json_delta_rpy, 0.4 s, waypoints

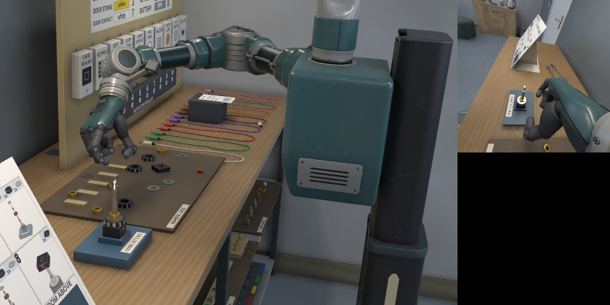R 454 -48 158, -36 16 -92, 35 94 3, 30, tips 16 16 107, 16 78 108, 7 44 74, -10 40 66, -21 39 59. Base. Camera 16 1088 605, 17 -93 -32, -98 -20 6

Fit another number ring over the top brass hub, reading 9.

{"arm": {"position": {"x": 28.9, "y": -93.9, "z": -13.9}, "rotation": {"roll": 0.4, "pitch": 0.2, "yaw": -25.8}, "thumb": {"thumb_x": -0.4, "thumb_y": 0.0, "thumb_z": 0.8}, "index": {"index_x": -0.4, "index_y": -0.1, "index_z": -0.1}, "middle": {"middle_x": 0.0, "middle_y": 0.1, "middle_z": -0.4}, "ring": {"ring_x": -0.1, "ring_y": -0.3, "ring_z": -0.7}, "little": {"little_x": 0.2, "little_y": 0.0, "little_z": 0.1}}, "base": {"forward": -0.1, "left": -0.1, "turn_left": 0.0}}
